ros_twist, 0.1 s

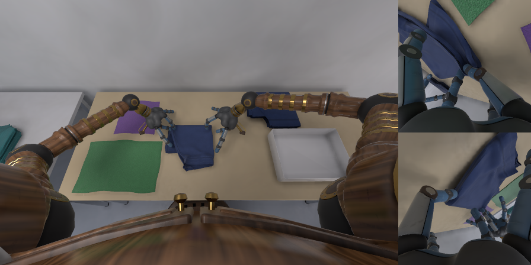R 551 -98 886, -6 55 -83, 5 84 55, 55, tips 0 -37 179, 146 0 157, 0 37 179, -146 0 158. L 587 152 849, -7 -58 -81, -5 82 -58, 0, tips 0 8 182, 116 0 177, 0 -11 183, -128 0 172. Base. Camera 101 -3 1705, 47 -1 -88, -3 -100 0

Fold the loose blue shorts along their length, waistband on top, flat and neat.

right_twist: {linear: {x: -0.102, y: 0.079, z: 0.068}, angular: {x: -0.43, y: -0.16, z: 0.02}}
right_gripper: {position: 0.055}
right_thumb: {thumb_x: 0.000, thumb_y: 0.000, thumb_z: 0.000}
right_index: {index_x: 0.000, index_y: 0.000, index_z: 0.000}
right_middle: {middle_x: 0.000, middle_y: 0.000, middle_z: 0.000}
right_ring: {ring_x: 0.000, ring_y: 0.000, ring_z: 0.000}
left_twist: {linear: {x: 0.000, y: 0.000, z: 0.000}, angular: {x: 0.00, y: 0.00, z: 0.00}}
left_gripper: {position: 0.000}
left_thumb: {thumb_x: 0.000, thumb_y: 0.000, thumb_z: 0.000}
left_index: {index_x: 0.000, index_y: 0.000, index_z: 0.000}
left_middle: {middle_x: 0.000, middle_y: 0.000, middle_z: 0.000}
left_ring: {ring_x: 0.000, ring_y: 0.000, ring_z: 0.000}
cmd_vel: {linear: {x: 0.000, y: 0.000}, angular: {z: 0.00}}
